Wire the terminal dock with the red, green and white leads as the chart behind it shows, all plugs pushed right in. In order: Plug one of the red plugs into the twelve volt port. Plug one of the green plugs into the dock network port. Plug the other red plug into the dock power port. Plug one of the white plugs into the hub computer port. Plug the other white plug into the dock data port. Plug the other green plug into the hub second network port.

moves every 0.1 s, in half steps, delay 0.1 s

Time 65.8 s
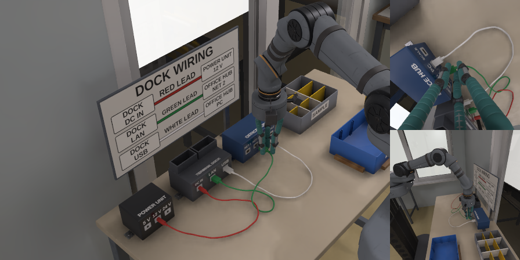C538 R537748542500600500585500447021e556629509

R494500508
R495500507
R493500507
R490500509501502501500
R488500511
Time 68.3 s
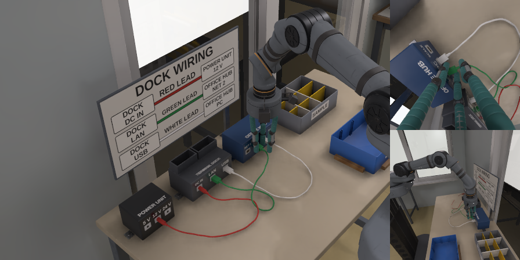C538 R534748545500600500582500443031e555632509

R516448482500500500529
R530430470
R542426459
R549428456e526414469
R547436454
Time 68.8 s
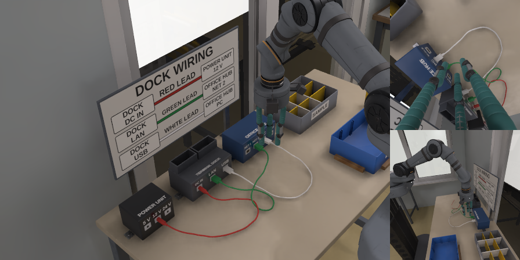C538 R541732538499600501582501443046e560610503

R539450459
R530464470
R516482485
hold
R500502500
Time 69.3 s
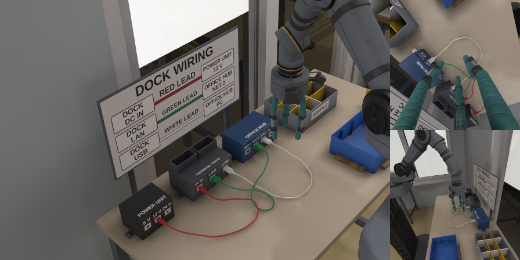C538 R549722530499600501582501443060e565600498

hold
hold
hold
hold
hold
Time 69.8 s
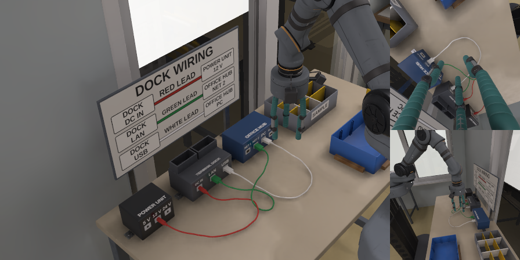C538 R549722530500600500582500443060e565600498

hold
hold
hold
hold
hold
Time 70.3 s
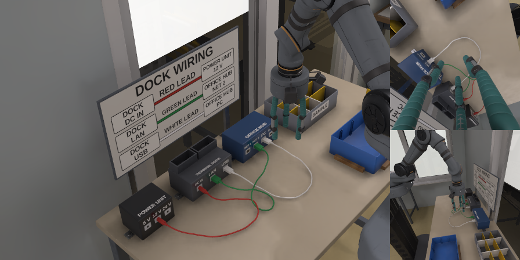C538 R549722530500600500582500443060e565600498

hold
